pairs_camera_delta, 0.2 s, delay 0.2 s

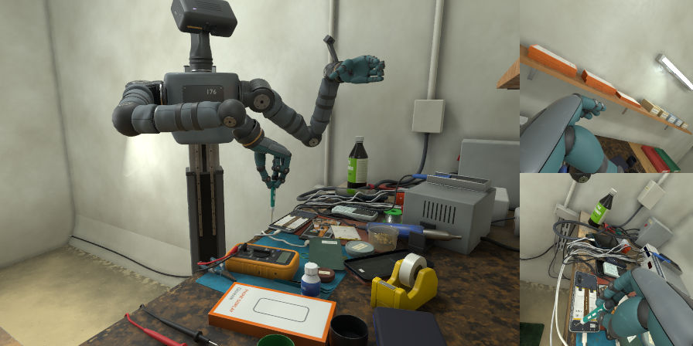R 33 25 865, 8 94 32, 83 -24 51, 1, tips 15 38 124, 25 56 126, 6 53 125, -11 43 56, -22 42 51. L 249 -271 885, -39 43 -81, -86 13 49, 96, tips 15 12 123, 21 -106 124, 4 -106 125, -13 -107 122, -28 -104 102. Camera 342, -1 -98 -22

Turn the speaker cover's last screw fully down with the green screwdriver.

R: position x=+3 y=+3 z=+3 rotation rx=-0.1 ry=+0.2 rz=+0.1 grip=-1 thumb thumb_x=+1 thumb_y=+8 thumb_z=-3 index index_x=-2 index_y=-6 index_z=-2 middle middle_x=+0 middle_y=-2 middle_z=-1 ring ring_x=+0 ring_y=+0 ring_z=+0 little little_x=+0 little_y=+0 little_z=+0 | L: position x=+0 y=+0 z=+0 rotation rx=-0.1 ry=+0.0 rz=+0.0
